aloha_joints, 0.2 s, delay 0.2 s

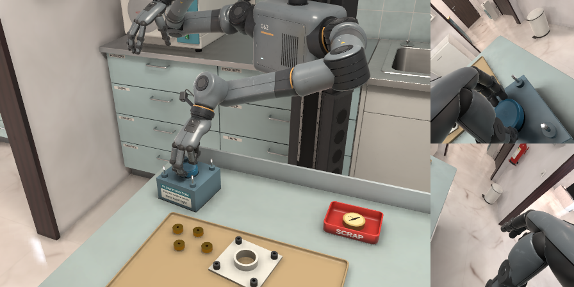R joints 39 71 -5 139 71 -104 58, 477 -225 1187, 1 0 -100, 100 0 1, 96, tips 17 -13 122, 29 106 123, 6 107 125, -18 107 121. L joints 79 60 -90 114 47 -75 103, 606 129 955, 0 0 -100, -94 -34 1, 46, tips 17 -13 124, 26 -76 125, 6 -75 124, -14 -43 56. Torso joints 664. Base. Camera 1141 962 1570, -53 -70 -49, -78 62 -3
[1.379, 1.045, -1.571, 1.992, 0.818, -1.300, 1.792, 0.48, 0.017, -0.013, 0.124, 0.026, -0.076, 0.125, 0.006, -0.075, 0.124, -0.014, -0.043, 0.056, 0.687, 1.240, -0.090, 2.418, 1.247, -1.815, 1.015, 1.00, 0.017, -0.013, 0.122, 0.029, 0.106, 0.123, 0.006, 0.107, 0.125, -0.018, 0.107, 0.121, 0.664, 0.000, 0.000, 0.000]

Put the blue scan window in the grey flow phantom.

[1.370, 1.046, -1.575, 1.989, 0.807, -1.293, 1.794, 0.33, 0.018, -0.027, 0.122, 0.025, -0.069, 0.124, 0.006, -0.069, 0.122, -0.013, -0.043, 0.056, 0.687, 1.240, -0.090, 2.418, 1.247, -1.815, 1.015, 1.00, 0.017, -0.013, 0.122, 0.029, 0.106, 0.124, 0.006, 0.107, 0.125, -0.018, 0.107, 0.121, 0.664, 0.000, 0.000, 0.000]
